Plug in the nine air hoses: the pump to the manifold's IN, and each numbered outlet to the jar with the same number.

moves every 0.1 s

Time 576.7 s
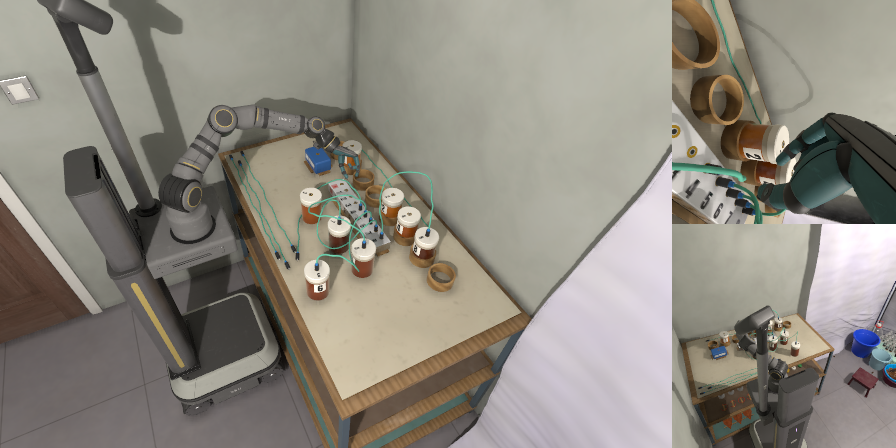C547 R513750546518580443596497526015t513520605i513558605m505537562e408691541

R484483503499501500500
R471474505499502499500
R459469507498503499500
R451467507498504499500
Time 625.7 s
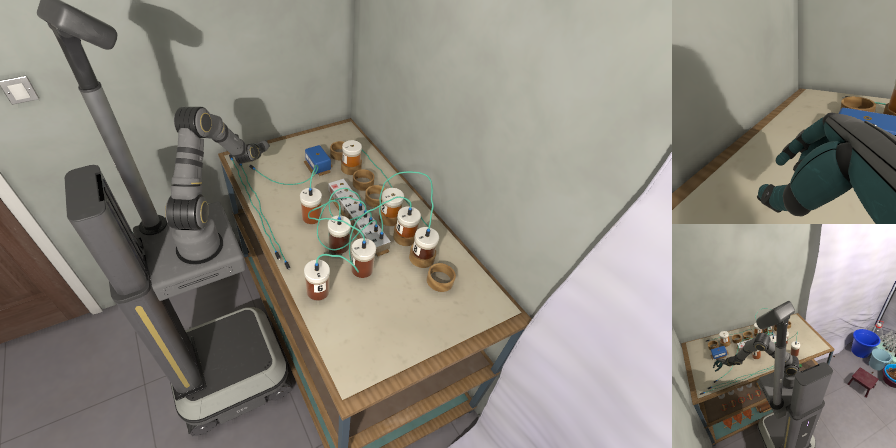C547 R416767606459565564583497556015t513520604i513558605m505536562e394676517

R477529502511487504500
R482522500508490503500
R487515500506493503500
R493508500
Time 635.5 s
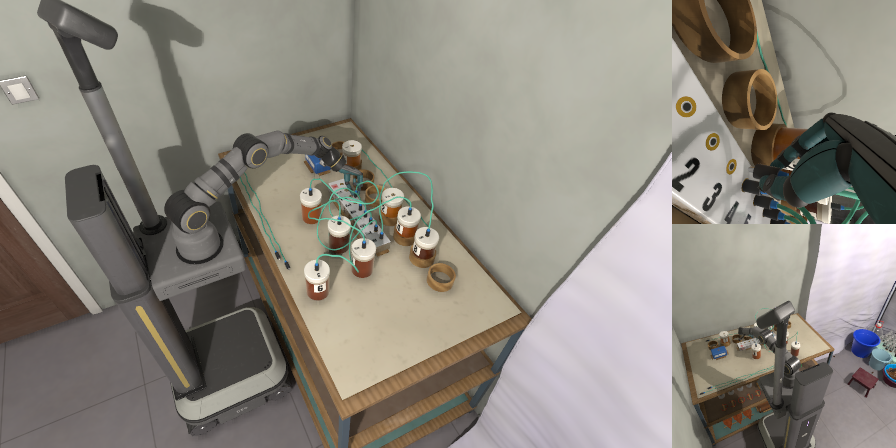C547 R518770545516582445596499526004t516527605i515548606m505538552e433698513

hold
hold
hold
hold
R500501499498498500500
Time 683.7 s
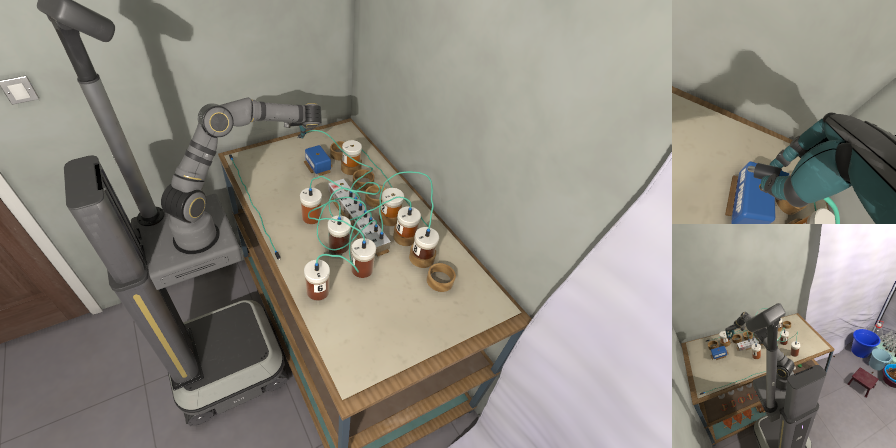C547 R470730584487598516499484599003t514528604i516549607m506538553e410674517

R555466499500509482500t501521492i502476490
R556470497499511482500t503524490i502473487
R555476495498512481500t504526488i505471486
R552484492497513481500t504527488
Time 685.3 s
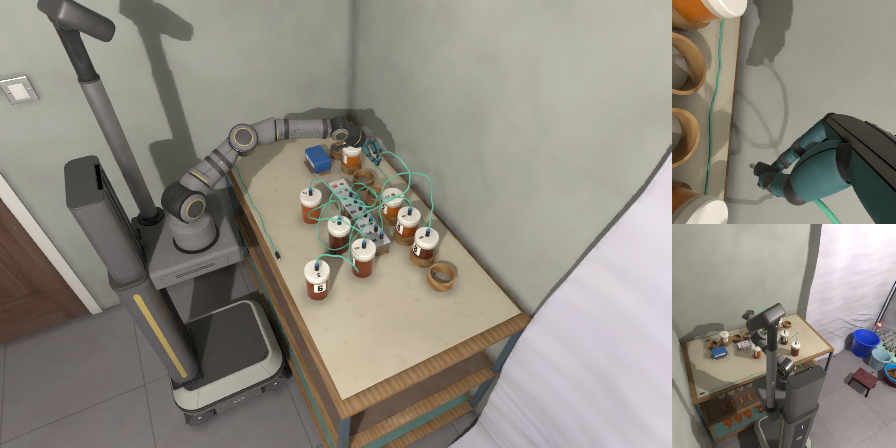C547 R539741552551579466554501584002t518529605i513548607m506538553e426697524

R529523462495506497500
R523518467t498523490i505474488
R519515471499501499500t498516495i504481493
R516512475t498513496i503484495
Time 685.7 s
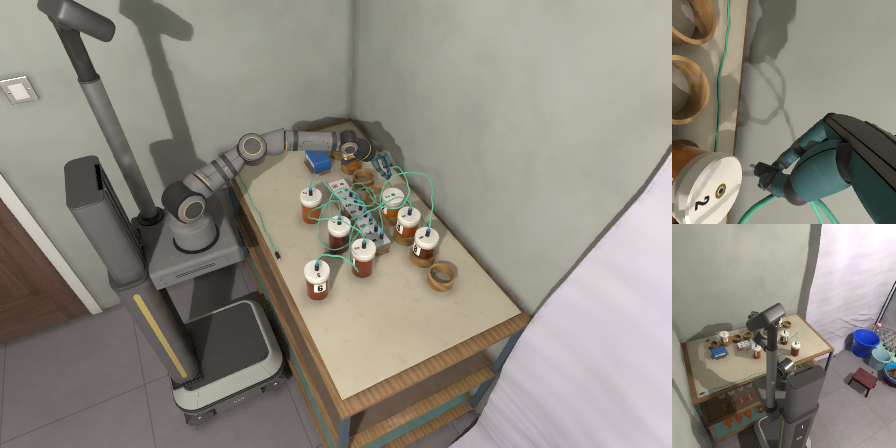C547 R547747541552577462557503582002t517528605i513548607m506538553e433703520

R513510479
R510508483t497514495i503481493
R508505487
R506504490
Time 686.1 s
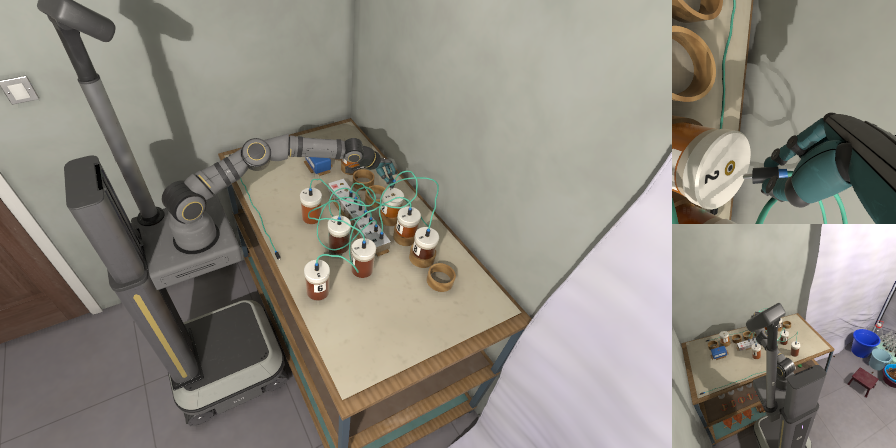C547 R550750536552577462557502582001t510528605i523545606m506538553e436705516

R504502494
Ri493487494
hold
hold
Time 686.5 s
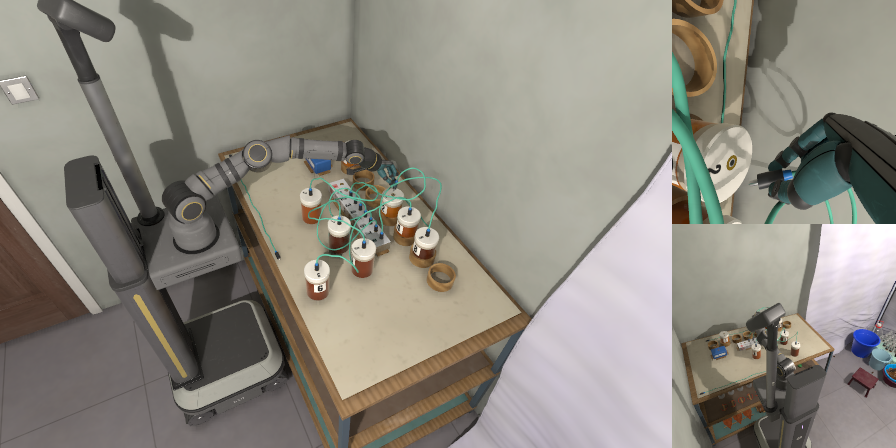C547 R551750534552577462557502582002t506528604i514546606m506538553e437706515

Ri501484494
hold
R500500499
hold
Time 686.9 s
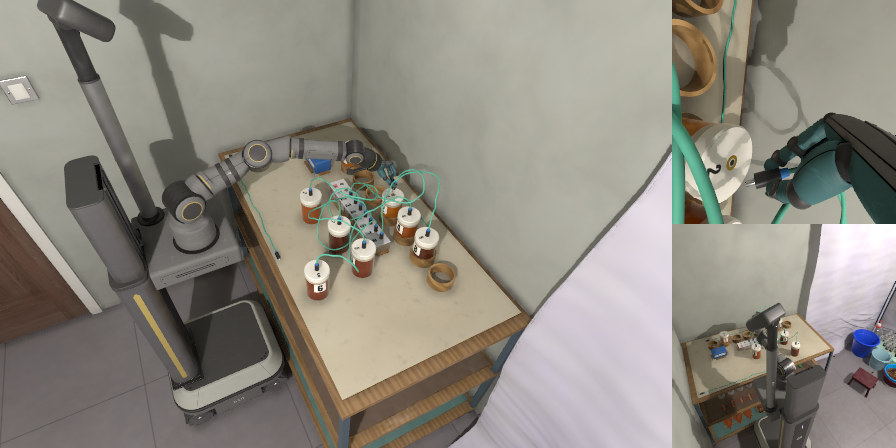C547 R551750534552577462557502582000t507528604i521544606m506538553e437706515

hold
hold
hold
hold
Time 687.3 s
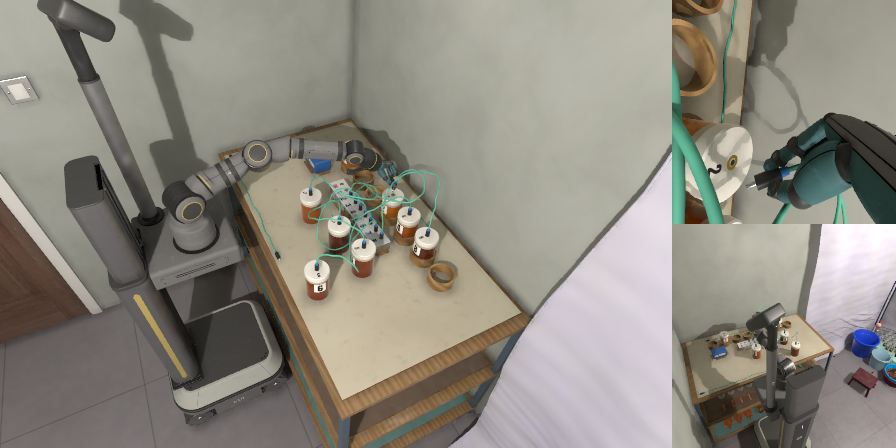C547 R551750534552577462557502582000t507528604i521543606m506538553e437706515

hold
hold
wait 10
R500500500
R500501500t507512497i495488495
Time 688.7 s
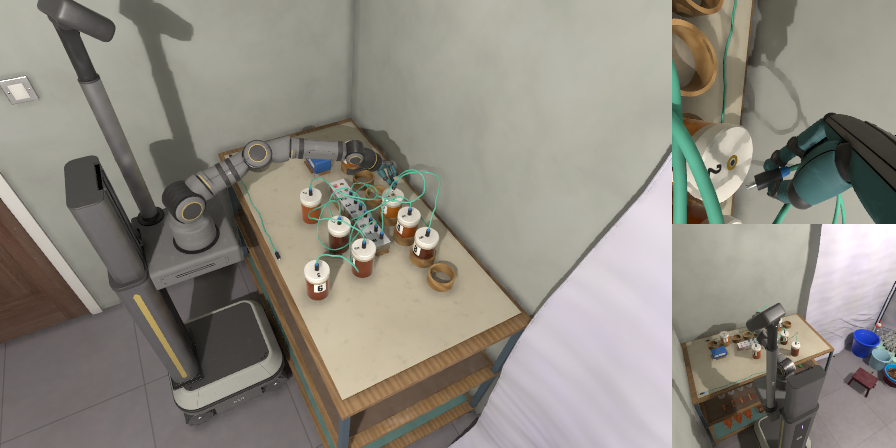C547 R551750534552577462557502582000t507528604i521543606m506538553e437706515

R500502500i495489496
R500503499t507511498i496489496
R500503499t507511498
R500502499i500489496
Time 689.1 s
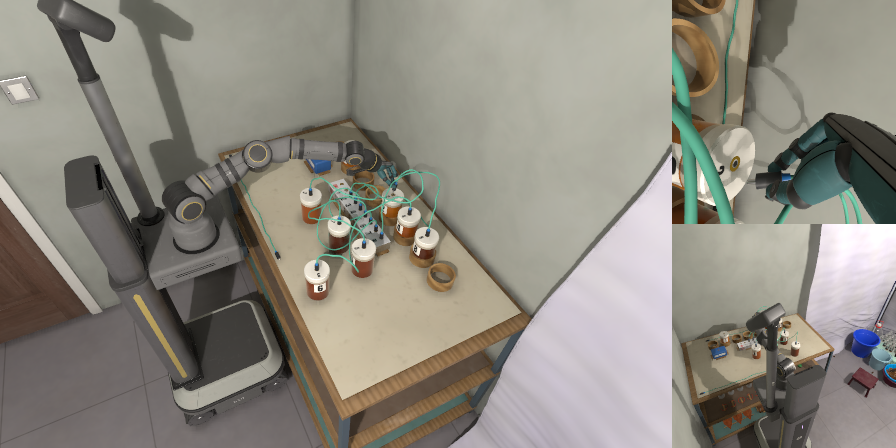C547 R551752534552577462557502582003t507525605i516544606m506538553e437706515

hold
hold
hold
Rt505513497m500500501
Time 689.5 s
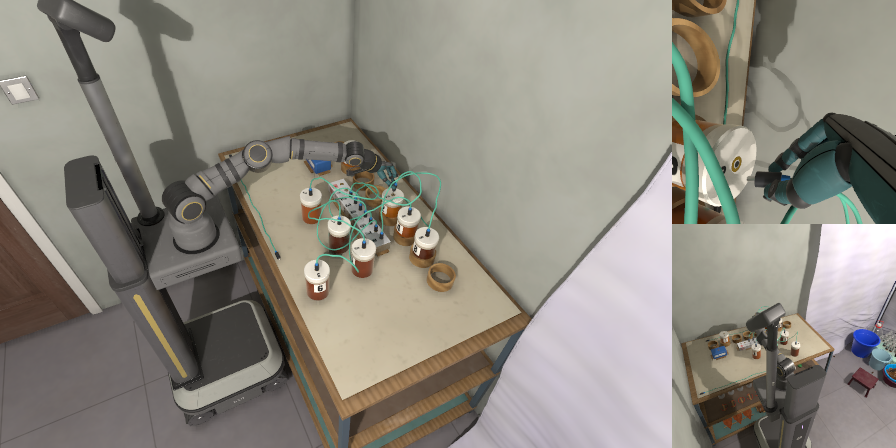C547 R551752534552577462557502582004t508525605i515545606m506538553e437706515

hold
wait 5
R500500500501502499500
R500500500502504498500
R500501500504507496500
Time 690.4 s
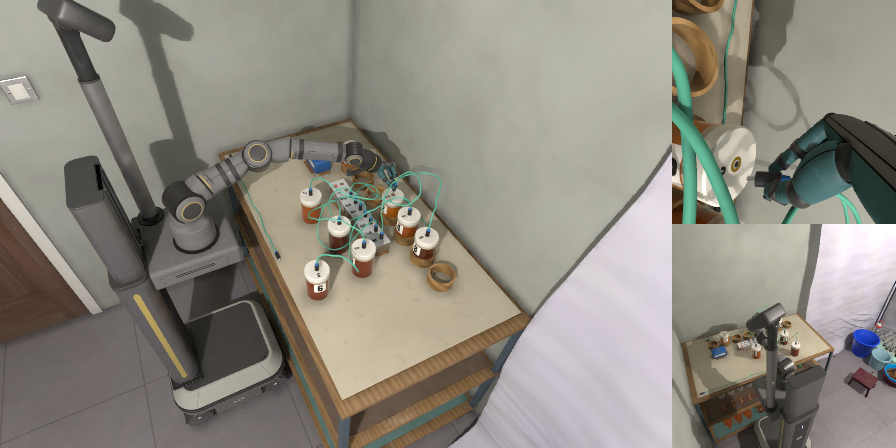C547 R551752535552577462558501581004t508525605i515545606m506538554e437706516

R500501500505510495500
R500501501505511493500
R500501501504512493500
R500502502504512493500
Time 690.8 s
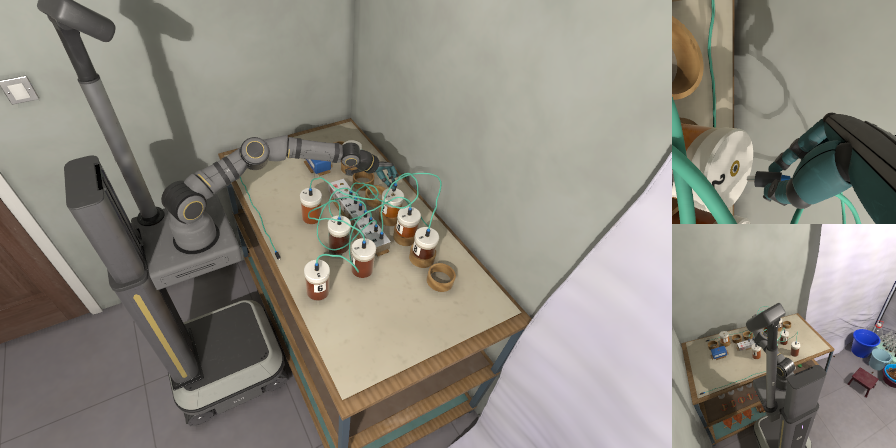C547 R551752535552575460567492573004t508525605i515545606m506538554e434707520

R500502501504512493500
R500501501504512492500
R500501500504512492500
R500501501503512493500
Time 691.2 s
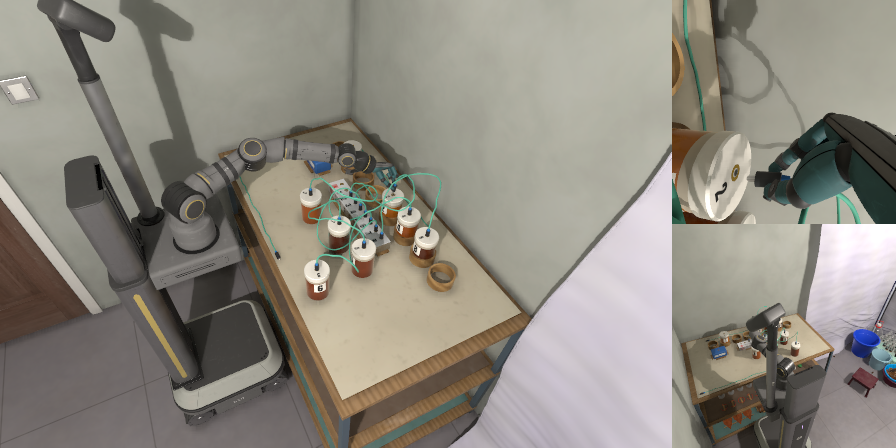C547 R551753535553573456576483562004t508525605i515545606m506538554e431712525

R500502501503511493500
R500502501502510494500
R500502501502508494500
R500503500501506496500
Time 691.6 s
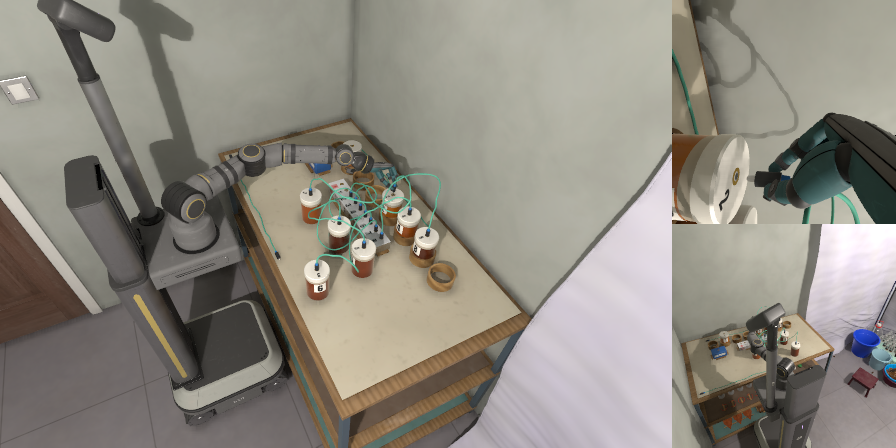C547 R551754535552570451582475552004t508525605i515545606m506538554e429720528

R500503501
R500503500500502499500
hold
hold
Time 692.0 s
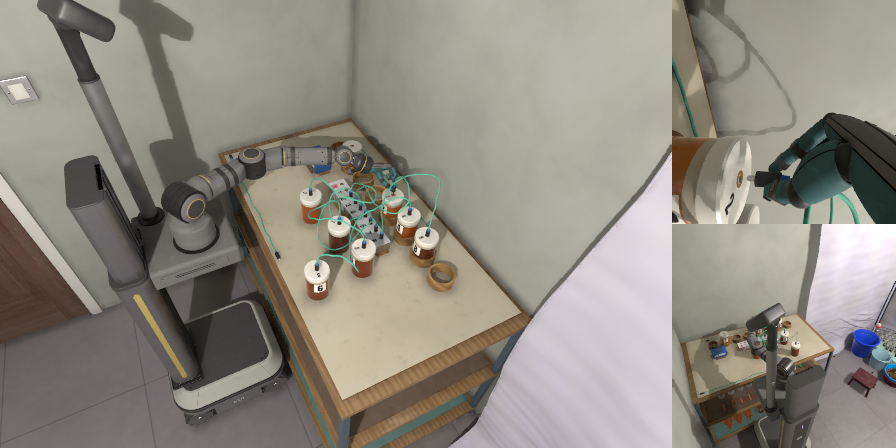C547 R551755536552569450583473549004t508525605i515545606m506538554e429723528

hold
R500499499
Rt504512497
hold
R500501499
R501503499499500499500
R501504499
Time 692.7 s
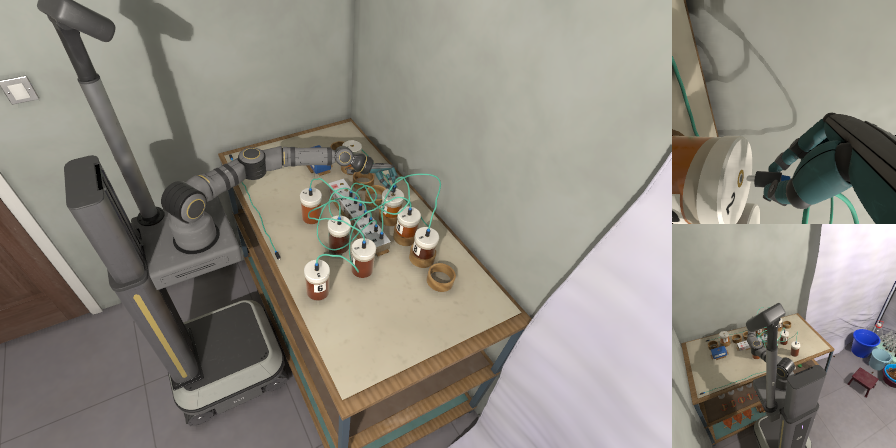C547 R551755536552569450583473549004t508525605i515545606m506538554e429723528

R501504499
R500504499
R500504499
R500504499
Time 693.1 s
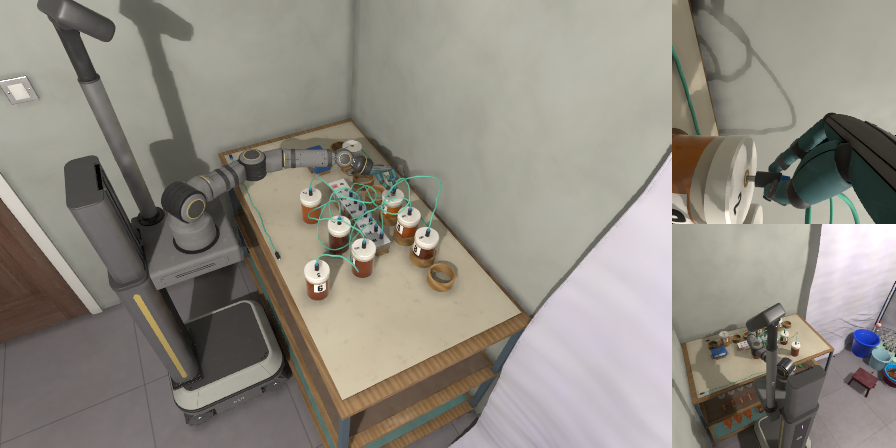C547 R551756536553568449583473549004t508525605i515545606m506538554e429725528

R500503499
Rt504513497
Rt504514496i501487495
Rt504516496i501485494m500500499
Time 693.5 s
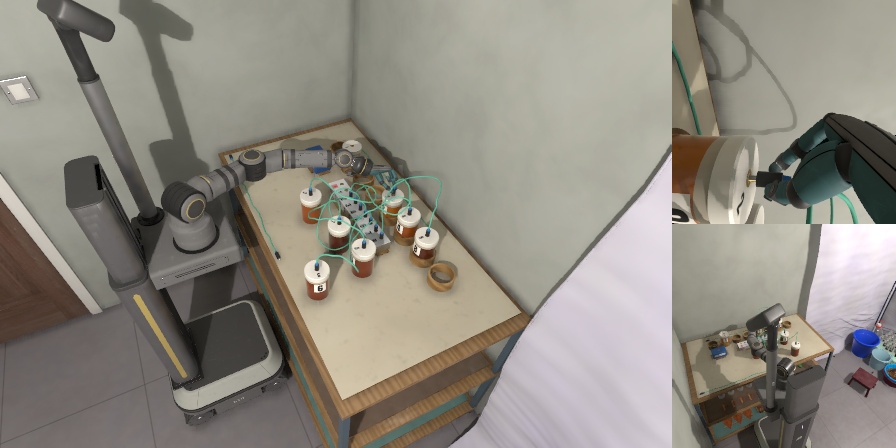C547 R551757536553568449583473549004t508525605i514545606m506538554e429725528

Rt504517495i502484493
Rt505518495i503482493
Rt505519494i501481492
R500501499
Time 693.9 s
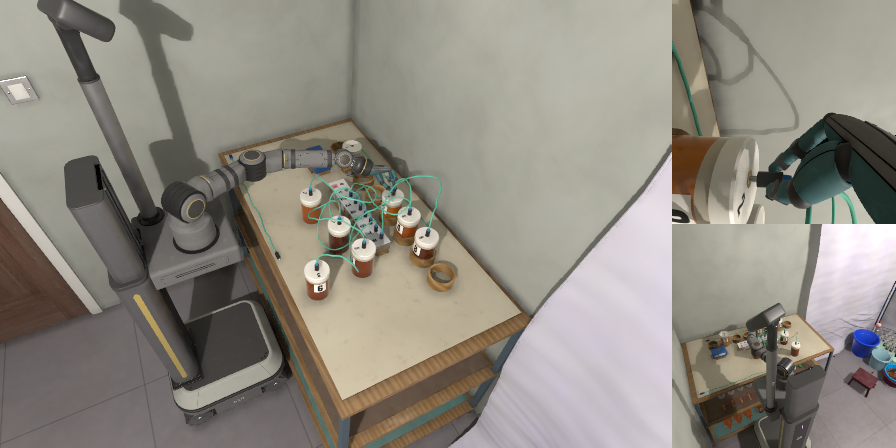C547 R551757536553568449583473549003t507526605i515544606m506538553e429725528

Rt506519494
Ri502482492
hold
hold
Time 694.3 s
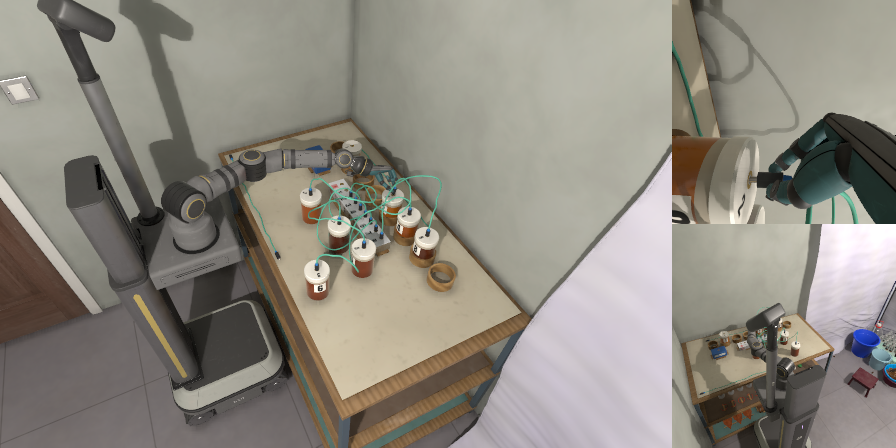C547 R551757536553568449583473549003t506526605i514545606m506538553e429725528

hold
hold
hold
R500501499500500499500t508521493i504479490
R499502499500500497500
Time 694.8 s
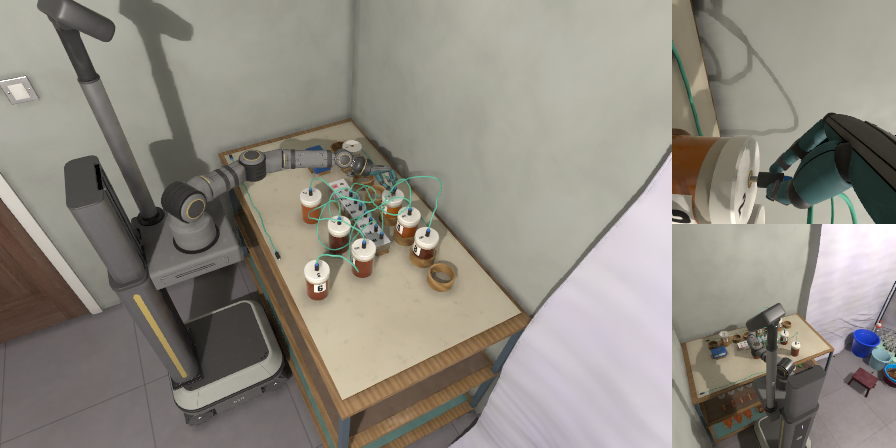C547 R551757536553568449583472549002t506526605i514545606m506538553e429725528

R499503499500500495500
R499504498
R499505498500500497500
R500505498
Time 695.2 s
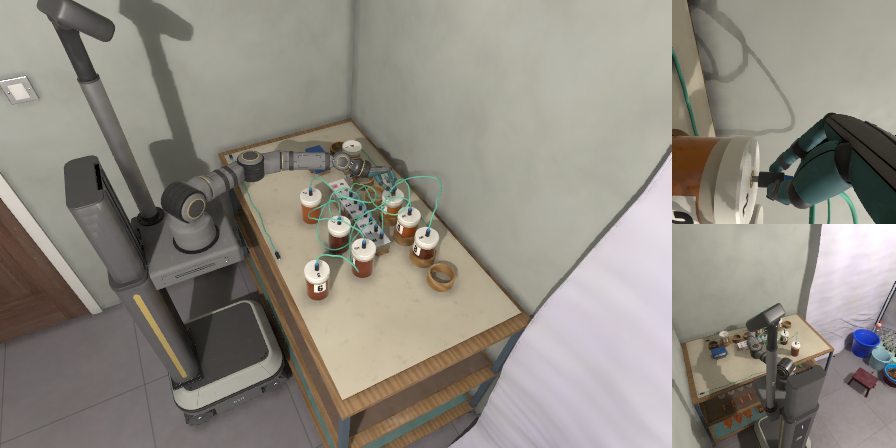C547 R551758536556565450581468549002t506527604i514545606m506538553e427727529

R500505498
hold
hold
hold
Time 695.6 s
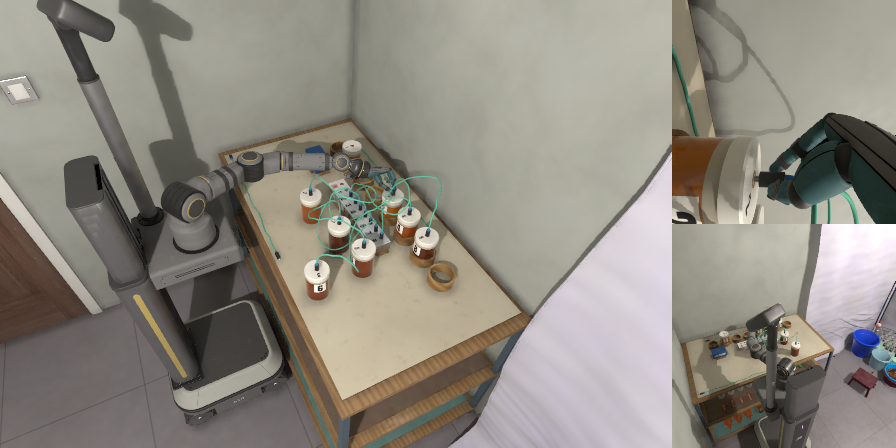C547 R551758536557565450581468549002t506527604i514545606m506538553e427728529

hold
R501505498t509523492i504474487
R501507498t509526490i505472485
R501509497501501501500t510526490i505471485
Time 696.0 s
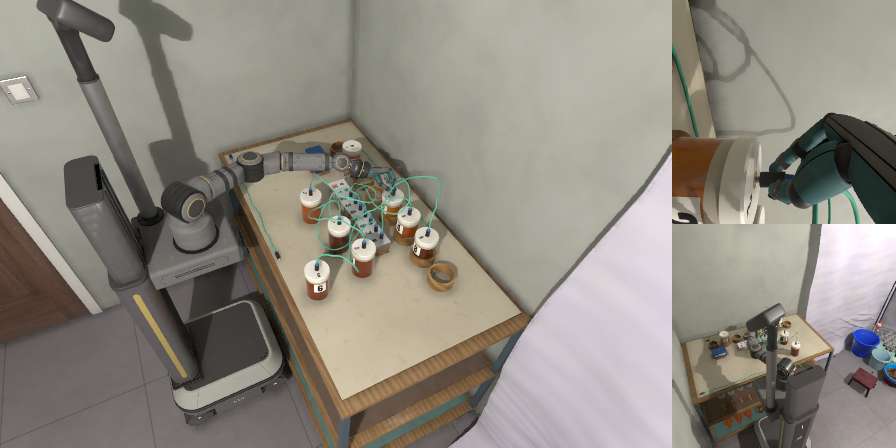C547 R551758536557565450581468549001t505528604i514545606m506538553e427728529

R501510497i505472485
R501510497t512524491
R501509496
R501508496t516523491
